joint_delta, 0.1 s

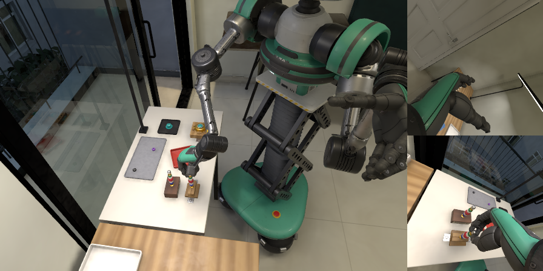R joints 73 -3 -90 55 48 -103 130, 527 5 114, -2 5 -100, 33 -94 -6, 1, tips 12 40 123, 24 57 125, 5 55 124, -10 42 57, -21 40 52. L joints 44 23 24 129 15 -94 105, 477 416 612, 95 -30 6, -30 -90 31, 96, tips 15 12 123, 21 -106 124, 4 -106 125, -13 -107 122, -28 -104 102. Torso joints 348. Camera 821 504 912, -41 -56 -72, -78 62 -4

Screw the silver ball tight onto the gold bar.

R494462524425507475549499t505515494i497491497m501493497r500500500l500500500 L500500500501500500500500
